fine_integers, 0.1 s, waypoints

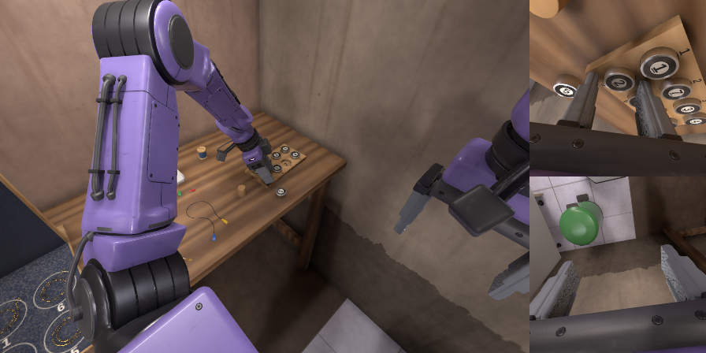R 358 26 1124, 0 0 -100, 0 100 0, 94. L 482 460 849, 31 -28 -91, 67 74 0, 43. Camera 105 61 1386, 47 52 -71, 74 -67 0
35759,2583,112437,-18,-31389,-17,9400,48182,46008,84948,9789,25459,-2166,4313

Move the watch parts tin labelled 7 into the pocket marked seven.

35742,2564,112452,-17,-31392,-21,9400,48198,46027,85512,9698,25504,-2180,4313
